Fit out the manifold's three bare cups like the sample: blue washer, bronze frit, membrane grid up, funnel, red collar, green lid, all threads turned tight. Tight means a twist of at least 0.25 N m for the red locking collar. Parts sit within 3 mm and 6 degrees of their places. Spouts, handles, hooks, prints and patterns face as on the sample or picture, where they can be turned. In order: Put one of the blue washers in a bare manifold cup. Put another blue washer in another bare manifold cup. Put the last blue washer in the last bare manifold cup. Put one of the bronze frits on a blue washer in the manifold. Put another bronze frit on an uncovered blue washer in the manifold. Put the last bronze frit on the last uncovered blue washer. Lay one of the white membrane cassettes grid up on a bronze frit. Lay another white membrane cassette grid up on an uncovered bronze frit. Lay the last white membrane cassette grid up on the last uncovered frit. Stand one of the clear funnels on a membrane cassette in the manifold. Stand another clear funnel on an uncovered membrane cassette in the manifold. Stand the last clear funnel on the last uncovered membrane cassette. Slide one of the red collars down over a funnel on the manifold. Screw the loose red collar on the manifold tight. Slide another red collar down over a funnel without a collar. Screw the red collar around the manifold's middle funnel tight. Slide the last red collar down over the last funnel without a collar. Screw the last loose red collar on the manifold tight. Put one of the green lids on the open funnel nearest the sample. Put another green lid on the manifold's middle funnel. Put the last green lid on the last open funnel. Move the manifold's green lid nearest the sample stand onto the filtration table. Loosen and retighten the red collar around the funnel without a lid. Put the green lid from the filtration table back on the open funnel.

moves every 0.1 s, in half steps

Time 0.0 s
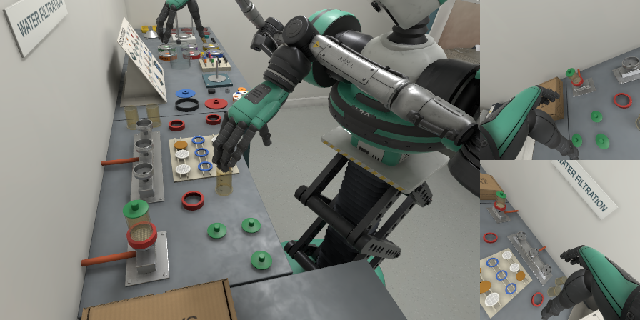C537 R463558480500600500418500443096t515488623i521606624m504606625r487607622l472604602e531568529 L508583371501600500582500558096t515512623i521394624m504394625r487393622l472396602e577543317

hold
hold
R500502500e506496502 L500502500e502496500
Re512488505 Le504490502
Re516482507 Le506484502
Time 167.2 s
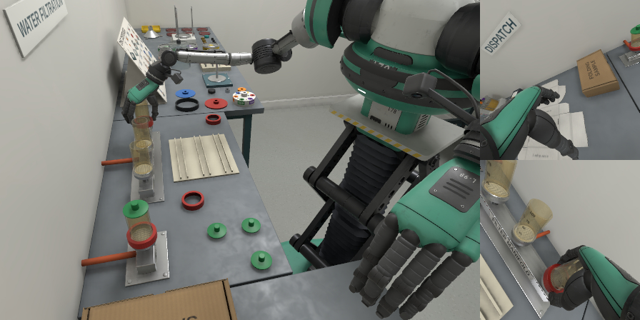C537 R426625471494600506414498449053t513513624i521582625m504581625r488576622l472578609e527580509 L551576306501600500582500558096t515512623i521394624m504394625r487393622l472396602e656531307

R498498494500614502500t504515499e513548455
R496498494500616502500
R494498496500618500500
R494498498500618500500
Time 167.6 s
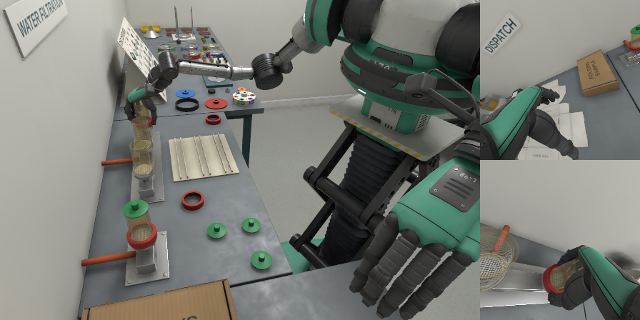C537 R426625471501600508404498526053t514513624i521581625m504580625r488575622l472578609e528589497 L551575306501600500582500558096t515512623i521394624m504394625r487393622l472396602e656531307

R494498498500618500500
R494498500502618502500
R494498500502618500500i500493499m500497499
R496496500502598500500
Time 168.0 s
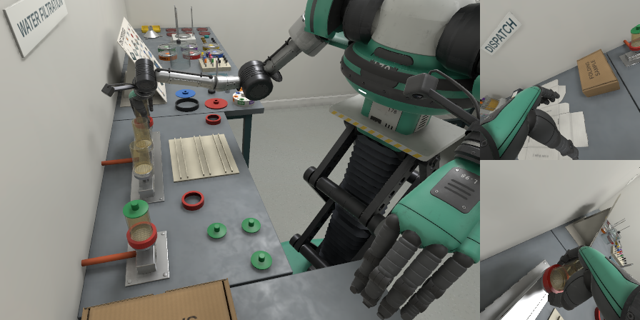C537 R426625471506600505452499588053t514512625i521581625m504580625r488575622l472578609e517588476 L551576306501600500582500558096t515512623i521394624m504394625r487393622l472396602e656532307

R496496498502554500500
hold
hold
hold
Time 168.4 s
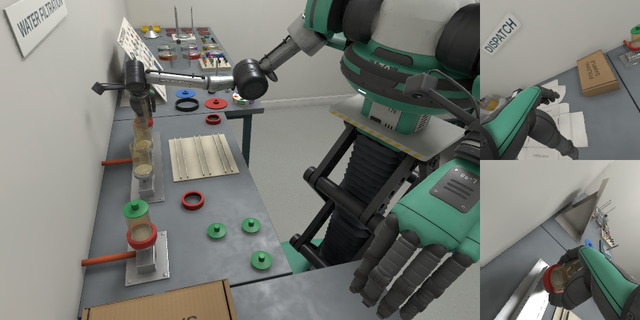C537 R426625471507600505465498594053t513513625i521581625m503581625r488575622l472578609e513585470 L551575306501600500582500558096t515512623i521394624m504394625r487393622l472396602e656532307

Rt503509499i500496500m500498500
R496496500500498500500t500501500i500499500m500499500
R496494500500494500500t500499500i500501500m500501500r500501500l500501500
R498492498500484500500t500499500i500502500m500502500r500502500l500502500
R500494498500448500500t501499500i500503500m500503500r500503500l500503500e529520548
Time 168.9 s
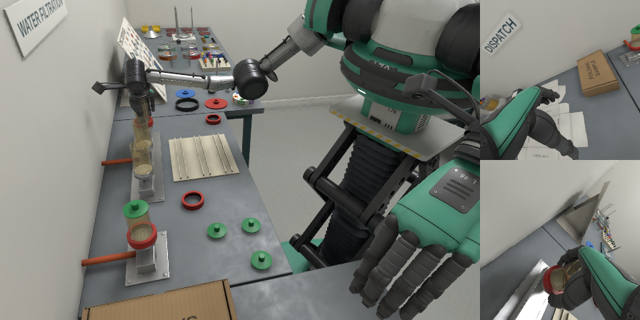C537 R425624471507600505461498592057t512510624i521582625m503582625r488576622l472579609e513586471 L551576306501600500582500558096t515512623i521394624m504394625r487393622l472396602e656532307

R504498498502410500500t500498500i500503500m500503500r500504500l500503500
R506500498502388500500t501495500i500504500m500505500r500509500l500509500
R506498498500382500500t501496500m501503500r500510500l501507501
R506498498500382500500t502498500e551490605
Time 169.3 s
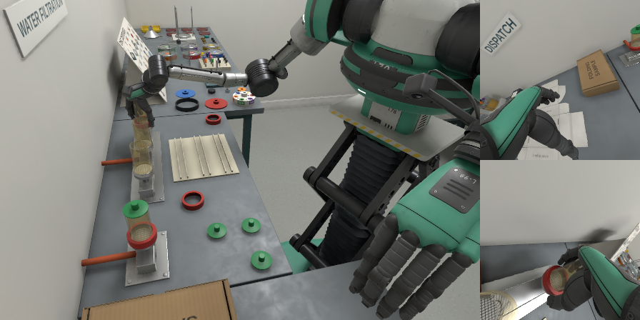C537 R426624471502600509411498546066t513506624i521587625m503587625r488585622l472588609e524590489 L551576306501600500582500558096t515512623i521394624m504394625r487393622l472396602e656531307

R506500498500382500500l501501500
R506500500500382500500l500502499
R504498502498384500500
R502498504498386500500
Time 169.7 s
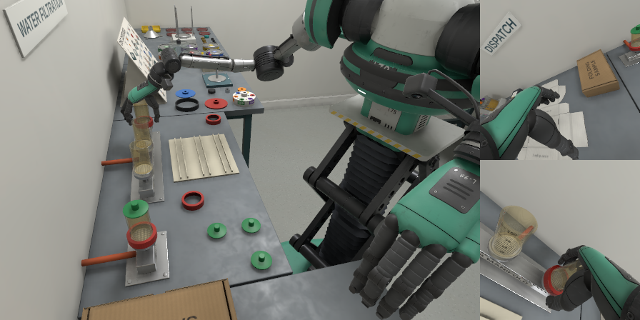C537 R427624470495600508406498466066t515506624i521587625m504587625r488588622l473589609e529583507 L551576306501600500582500558096t515512623i521394624m504394625r487393622l472396602e656532307

R502498504498388500500
R500498506498388500500l500499501
R500498506498390500500
R498500506498396500500l500499500
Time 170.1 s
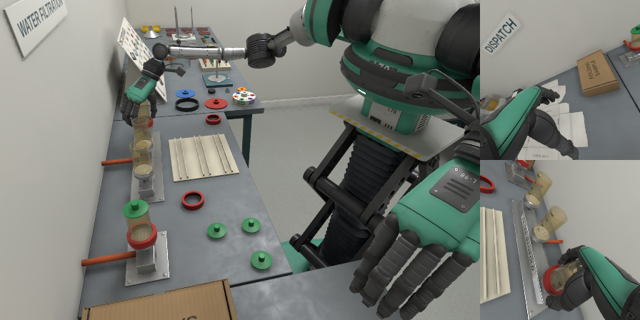C537 R427624471491600503456499410066t515506624i521587625m504587625r488588622l472590609e520575508 L551575306501600500582500558096t515512623i521394624m504394625r487393622l472396602e656532307

R498502504498404500500
R498502504498420500500l500501500
R500500502498452500500l500501500
R502498502500482500500
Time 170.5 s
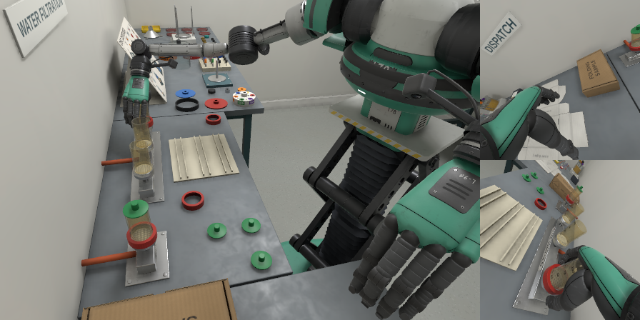C537 R426625471491600496510497401066t515506624i521587625m504587625r488588622l472590609e506567495 L551576306501600500582500558096t515512623i521394624m504394625r487393622l472396602e656532307

hold
hold
R500500500t500504500i500496500m500496500r500497500l500496500
Rt500505500i500495500m500495500r500495500l500495500
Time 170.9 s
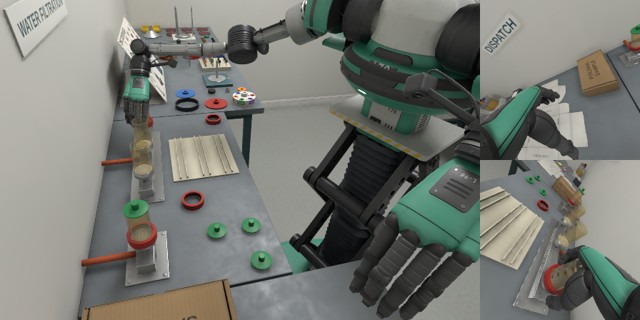C537 R427624472491600497511497401065t515506624i521586625m504586625r488588622l473588609e506567495 L551575306501600500582500558096t515512623i521394624m504394625r487393622l472396602e656532307

R500500498500502500500i500495500m500495500l500495500
R500500500500504500500t500504500i500495500m500495500r500495500l500496500
R500500502500506500500t500504500i500495500r500495500l500497500
R500500500500514500500t500499500i501500500m500501500
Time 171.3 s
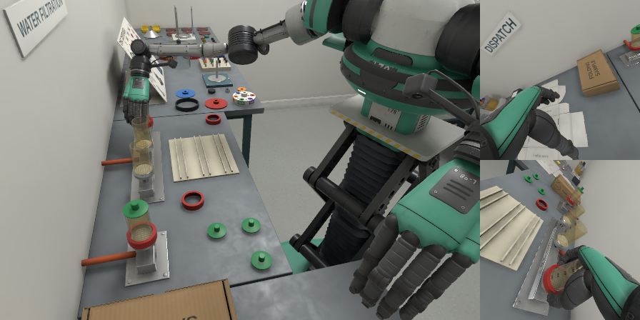C537 R427625471491600497509497400056t515511624i521581625m504582625r488581622l473582609e507568496 L551576306501600500582500558096t515512623i521394624m504394625r487393622l472396602e656532307

R500502500502544500500t501504500i500498500m500499500r500496500l500497500
R500502498500576500500t501511499i500495499m500497499
R502500496500596500500t501515498i499492499m500496499e584540565
R502498494498604500500t501513499
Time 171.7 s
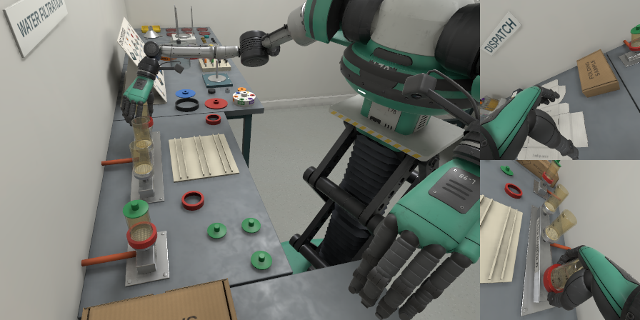C537 R427625471491600502464499407054t514513624i521582625m504582625r488577622l473579609e518574506 L551576306501600500582500558096t515512623i521394624m504394625r487393622l472396602e656532307

R499498492498608502500t502514499i499490500m500494500r500497500l500498500e567544520
R497500492498612502500e554550497
R498500494500614502500l500498500e534552474
R496500496500614500500t504515498m500495499
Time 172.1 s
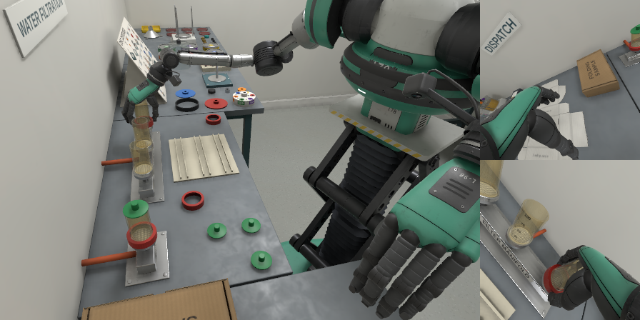C537 R427625471494600507409498458054t514512624i521581626m504581626r488575622l473577609e529583507 L551576306501600500582500558096t515512623i521394624m504394625r487393622l472396602e656532307

R496500496500616500500
R496500498500618500500
R494498498500618500500
R494498500502618500500
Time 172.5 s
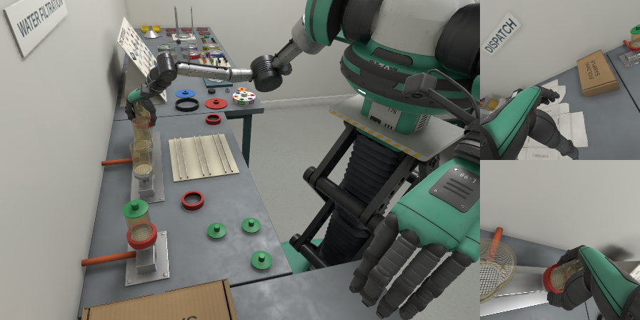C537 R426625471501600508407498536054t515512624i521581626m504580625r488574622l473577609e526590492 L551575306501600500582500558096t515512623i521394624m504394625r487393622l472396602e656532307

R494498500502618500500t501514499
R494498500502618500500
R496498500502596500500
R498496498502554498500i500493499m501497500
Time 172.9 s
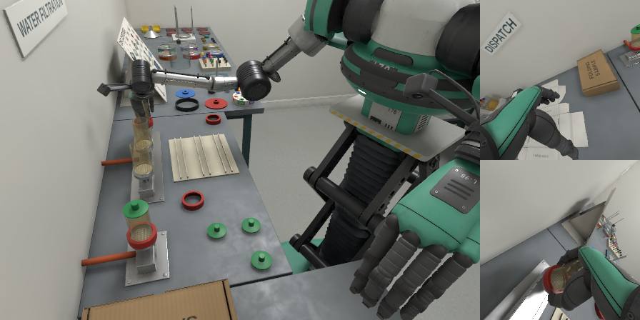C537 R426625471506600505458498591054t513511624i521580626m503580625r488574622l473577609e514587472 L551576306501600500582500558096t515512623i521394624m504394625r487393622l472396602e656532307

Rt504514499
hold
Rm500496499
Rt502508500i500496500m500498500
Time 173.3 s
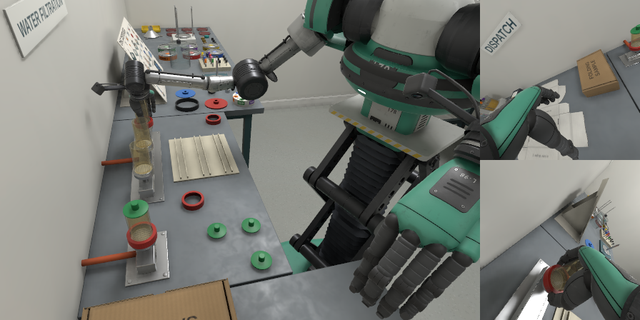C537 R426625471507600505466498594054t514512624i521580626m504580626r488574622l473577609e512585470 L551575306501600500582500558096t515512623i521394624m504394625r487393622l472396602e656532307

R498498498500498500500t499501500i500499500m500499500
R498496500500496500500t499499500i500501500m500501500r500501500l500501500
R500494500500492500500t500499500i500502500m500502500r500502500l500502500
R500494498500472498500t500499500i500502500m500503500r500503500l500503500
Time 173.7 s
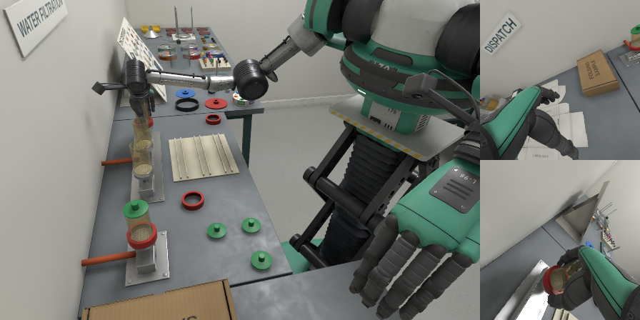C537 R425624471506600505462497592058t513509625i521582626m504582626r488576622l472578609e513586471 L551576306501600500582500558096t515512623i521394624m504394625r487393622l472396602e656532307

R502496496500432498500t500498500i500503500m500503500r500504500l500503500
R504498498500398500500t501496500i500505500m500505500r500509500l500509500e560530592
R506500498500384500500r500511500
R506500498500382500500t501498500l501505500
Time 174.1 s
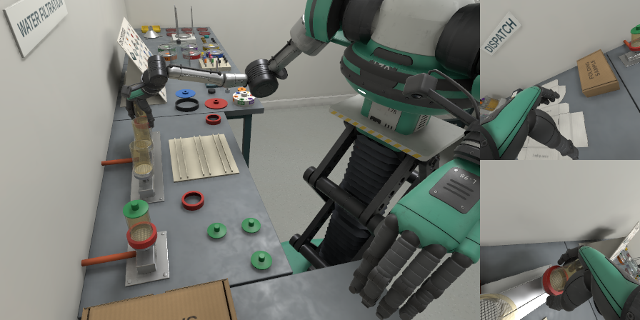C537 R426624470502600509412498547066t514506625i521587626m504587626r488586622l472587609e522590486 L551575306501600500582500558096t515512623i521394624m504394625r487393622l472396602e656532307

R506500498500382500500t501500500
R506498500500382502500l500501500
R504498500500384500500l499502500
R504498502498384500500
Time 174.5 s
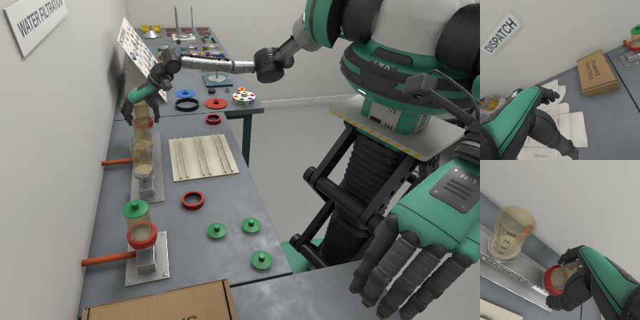C537 R427624470496600509405499468066t515506625i521587626m504587626r488588622l472589609e529586504 L551576306501600500582500558096t515512623i521394624m504394625r487393622l472396602e656532307

R502498504498386500500l500501500
R502498506498388500500
R500498506498390500500
R498500506498392500500
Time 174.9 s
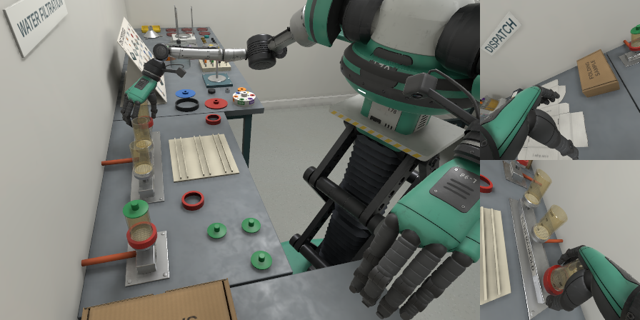C537 R427624471491600503455499411066t515506625i521587626m504588626r488588622l472590609e523576508 L551575306501600500582500558096t515512623i521394624m504394625r487393622l472396602e656532307

R498502504498400500500
R498502506498408500500
R500500504498432500500
R500498502500466500500
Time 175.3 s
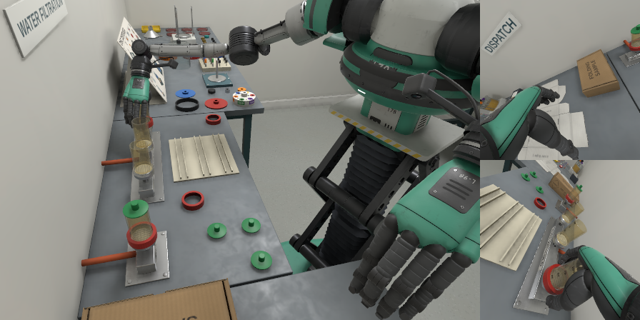C537 R427625471491600496509497400066t515506625i521587626m504588626r488588622l472590609e507568496 L551576306501600500582500558096t515512623i521394624m504394625r487393622l472396602e656532307

R502500500
hold
R502498500500500500500i500501500m500499500
R500500500t500505500i500495500m500495500r500495500l500496500
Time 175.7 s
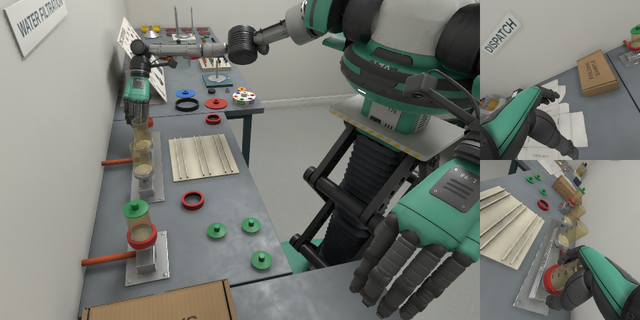C537 R427625471491600497511498401066t515506625i521587626m504587626r488588622l472590609e506567495 L551575306501600500582500558096t515512623i521394624m504394625r487393622l472396602e656532307

Ri500491500r500491500
R500500500500502500500i500496500m500495500r500496500l500496500
Rt500504500m500495500r500495500l500496500
R500498502500506500500t500504500l500496500
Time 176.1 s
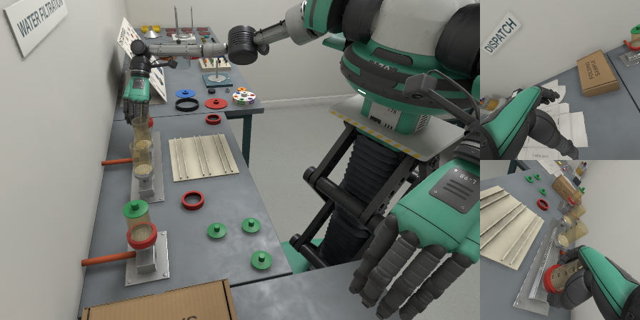C537 R427625471491600497510498401056t515511625i521583626m504582626r488580622l473583609e507568495 L551576306501600500582500558096t515512623i521394624m504394625r487393622l472396602e656532307

R500498500500508500500t501500500m500499499r500496500l500496500
R500500498500532500500t501505500i500497500m500497499r500497500l500497500
R500502496500564500500t501511499i500494499m500496499e563548542
R502500496500590500500t501515498i500493499m500496499
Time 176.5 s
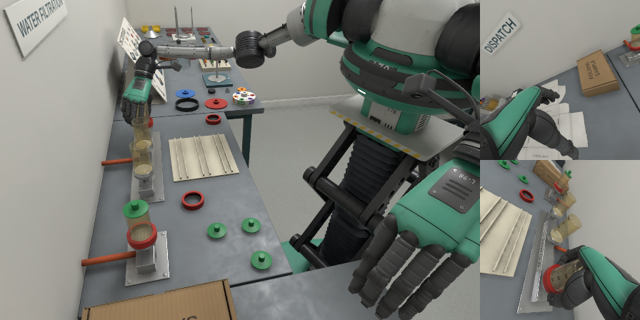C537 R427625471491600500479498402054t514512624i521581625m504581625r488577622l473579609e513572500 L551575306501600500582500558096t515512623i521394624m504394625r487393622l472396602e656531307

R502500496498604500500l500499500e585554545
R500500494498612500500t502515498i499492499m500494499r500498500l500497500
R499500492498614502500
R497498492500614502500e541540489
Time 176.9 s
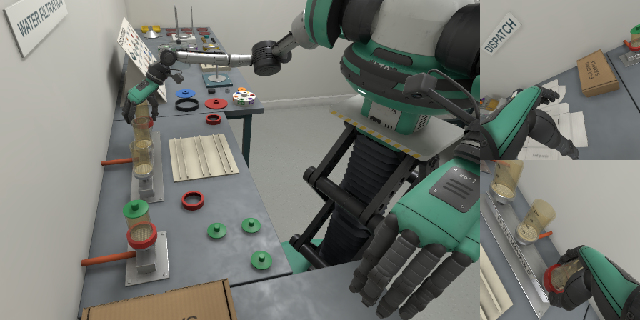C537 R427625471493600506417498444053t513513624i521581625m503581625r488575622l472577609e527581508 L551575306501600500582500558096t515512623i521394624m504394625r487393622l472396602e656532307

R498498494500614502500t503514499e521548459
R496498496500616500500
R494498498500616500500
R494498498500618502500
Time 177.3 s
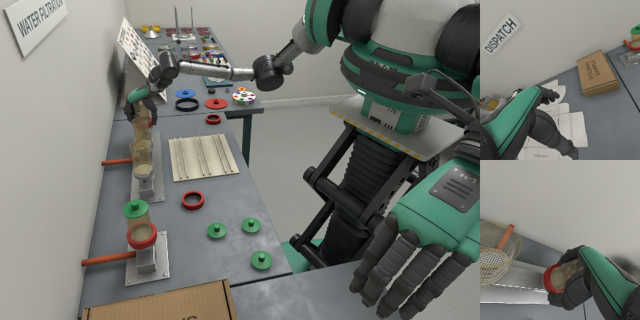C537 R426625471500600508402498520054t514512624i521581625m503581625r488575622l472576609e529590497 L551575306501600500582500558096t515512623i521394624m504394625r487393622l472396602e656532307

R494498500500618502500
R494498500500618500500
R494498502502618500500
R496496500502608500500
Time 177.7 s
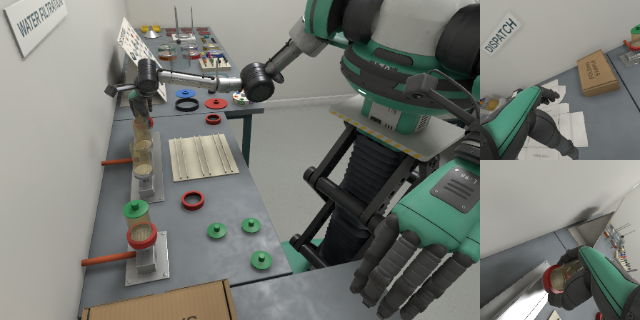C537 R426625471506600506448498585053t514512624i521580625m503580625r488575622l472576609e518590476 L551576306501600500582500558096t515512623i521394624m504394625r487393622l472396602e656532307

R498496500502568500500
hold
hold
Rt504514499i500494500m501496500
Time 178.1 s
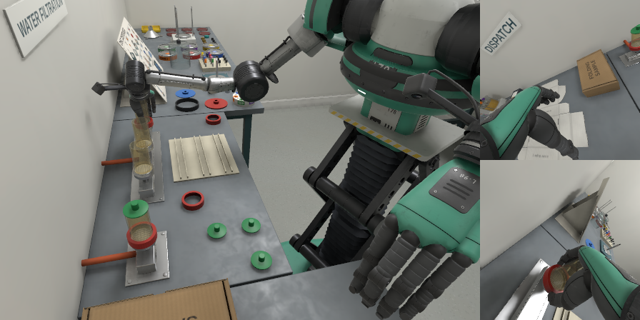C537 R426625471507600505466498594054t514512624i521581625m503580625r488575622l472576609e513586469 L551576306501600500582500558096t515512623i521394624m504394625r487393622l472396602e656532307

Rt501507500i500497500m500498500
R498496498502498500500t499500500i499500500m499500500
R498494498500494500500t499499500i500501500m500501500r500501500l500501500
R500492498500484500500t500498500i500502500m500502500r500502500l500502500
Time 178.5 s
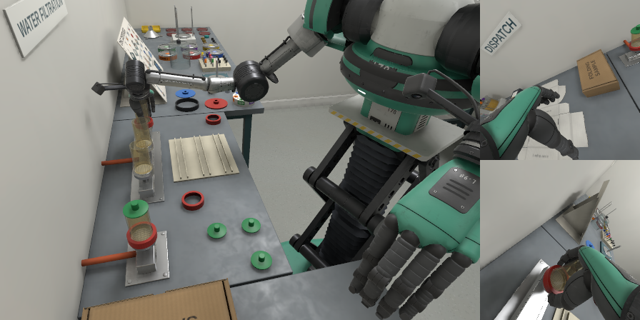C537 R425625471507600505463498593057t513510625i521582625m503582626r488576622l472577609e513586469 L551576306501600500582500558096t515512623i521394624m504394625r487393622l472396602e656532307

R502494500500448500500t500498500i500502500m501502500r500503500l500503500
R504498498502410500500t500497500i500503500m500503500r500504500l500504500e555532581
R504500498502388500500t501496500i500504500m500505500r500510500l500511500
R506500498500382500500m500504500r500510500l500509500
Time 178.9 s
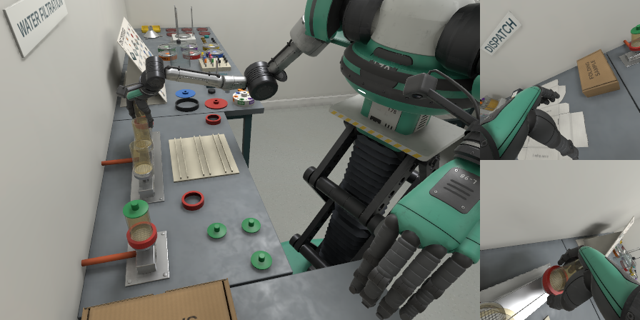C537 R426624470503600509416497554065t514507625i521586625m503586626r488583622l472587610e522591482 L551575306501600500582500558096t515512623i521394624m504394625r487393622l472396602e656532307

R506500498500382500500
R506500498500382500500t501500500l500501500
R504500500500384500500
R504500502498384500500m501500500
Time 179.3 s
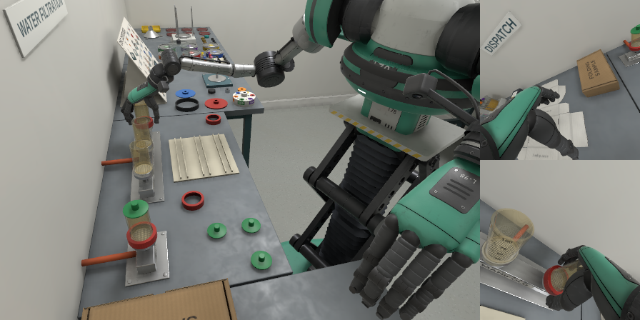C537 R427624470496600509403498476066t515506625i521587625m503587626r488588622l472589609e530588501 L551576306501600500582500558096t515512623i521394624m504394625r487393622l472396602e656532307

R504498504498386500500l500501500
R502498506498388500500
R500498506498388500500
R498498506498388500500
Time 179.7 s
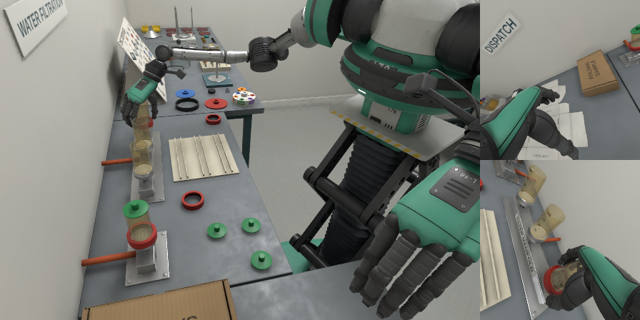C537 R427624471491600504449498414066t515506625i521587625m504587626r488588622l472590609e524578508 L551575306501600500582500558096t515512623i521394624m504394625r487393622l472396602e656532307

R498500506498394500500
R498502506498404500500
R500502504498422498500
R500498502500456500500
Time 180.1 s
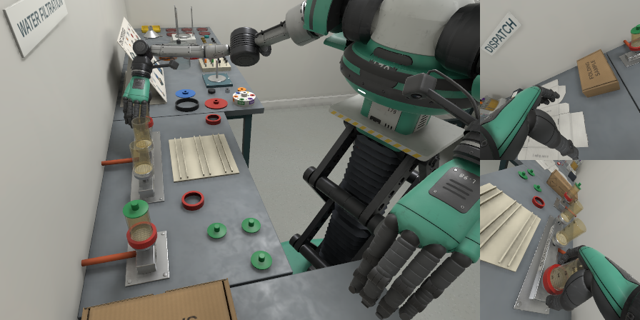C537 R427625471491600496508497400066t515506625i521587625m504587626r488588622l472590609e508569497 L551576306501600500582500558096t515512623i521394624m504394625r487393622l472396602e656532307

R502498500500484500500
R502500502
hold
hold
Rt500504500i500495500m500495500r500496500l500496500
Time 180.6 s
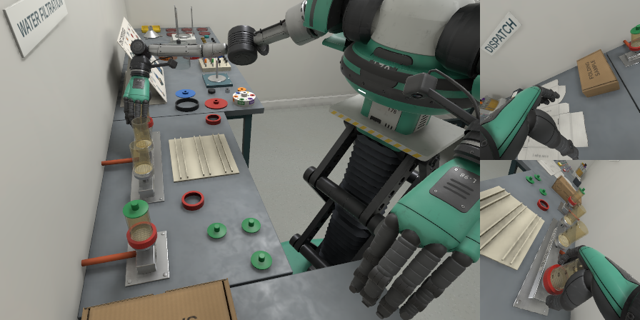C537 R427625471491600496511497401066t515506625i521587625m504587626r488588622l472590609e506568494 L551575306501600500582500558096t515512623i521394624m504394625r487393622l472396602e656532307

R500500500500502500500l500495500
Rt500504500i500495500m500495500r500496500l500495500
R500498500500504500500t500504500i500495500m500495500r500495500l500495500
R500498500500506500500t500504500i501500500r500495500
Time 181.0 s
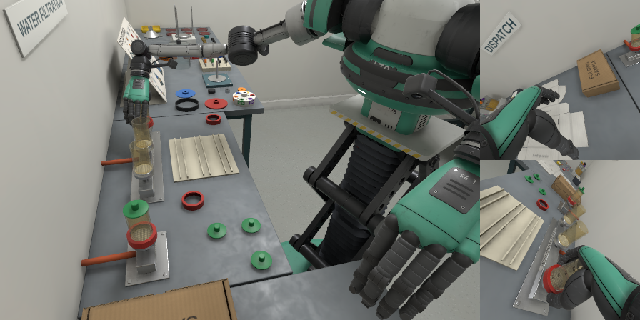C537 R427625471491600497509497400057t515510625i521582625m504582626r488583622l472583609e507568495 L551576306501600500582500558096t515512623i521394624m504394625r487393622l472396602e656532307

R500500500500514500500t500499500i501500500m500499499r500495500l500497500
R500500500502544500500t501505500i500497500m500498499r500496500l500497500
R502500498500576500500t501511499i499493500m500497499
R502500496500596500500t501515498i499492499m500496499e584544561
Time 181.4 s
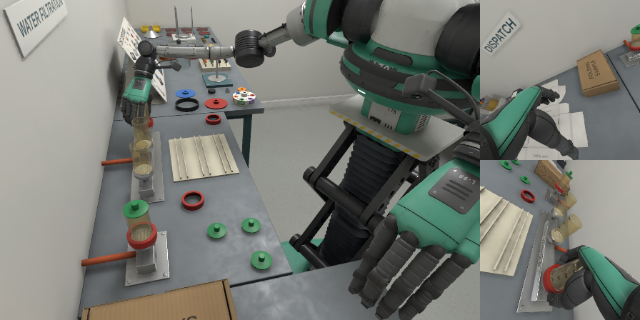C537 R427625471491600500481498402055t514511625i521581625m504581625r488577622l472579609e514573502 L551576306501600500582500558096t515512623i521394624m504394625r487393622l472396602e656532307

R502500494498604500500
R500500494498608500500t503514498i500490499m500494499r500497500l500498500
R499498492498608502500e549530513
R498498494500608502500t504514499e531540486
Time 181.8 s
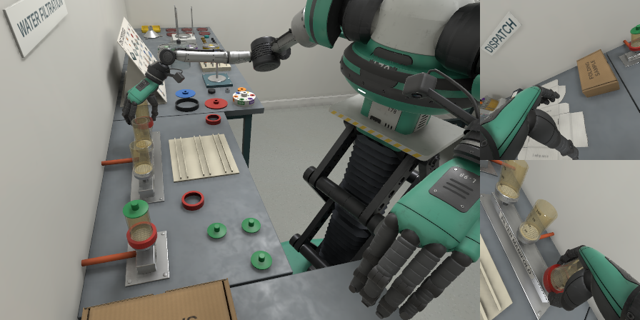C537 R427625471493600506420498440054t514513624i521581625m504581625r488575622l472577609e527579509 L551575306501600500582500558096t515512623i521394624m504394625r487393622l472396602e656531307

R498498494500612502500
R496498496500616500500
R496498496500618500500
R494498498500618502500
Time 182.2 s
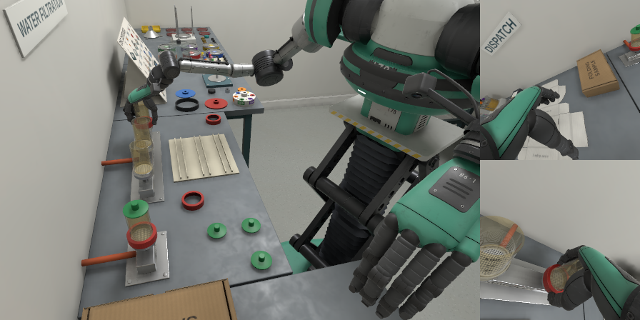C537 R426625471500600508401498514054t515512624i521581625m504581625r488574622l472577609e528588499 L551575306501600500582500558096t515512623i521394624m504394625r487393622l472396602e656532307

R494498498500618502500
R494496500500618500500
R494496500502618500500
R496496500502600500500
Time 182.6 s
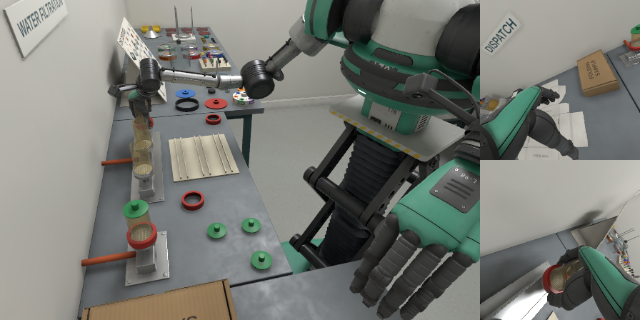C537 R426625471505600506443498582054t515511624i521580625m504580625r488574622l472577609e517589477 L551575306501600500582500558096t515512623i521394624m504394625r487393622l472396602e656532307

R498496498502558500500i499493499m500496500
hold
hold
hold
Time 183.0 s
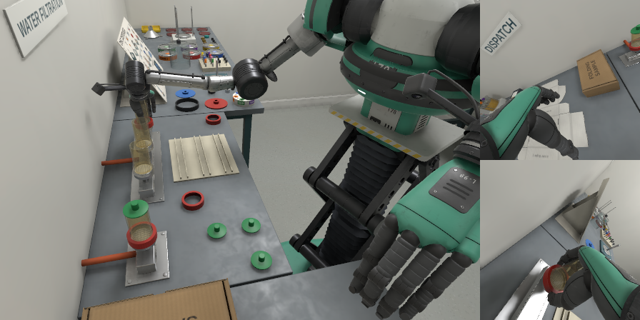C537 R426625471507600505465498594054t514512624i521581625m504580626r488574622l472577609e513585471 L551575306501600500582500558096t515512623i521394624m504394625r487393622l472396602e656532307

Rt502509500i500495500m500497500
R498496498500498500500t500501500i500499500m500499500
R498494500500494500500t500499500i500501500m500501500r500501500l500501500
R498492500500484500500t500498500i500501500m500502500r500502500l500502500
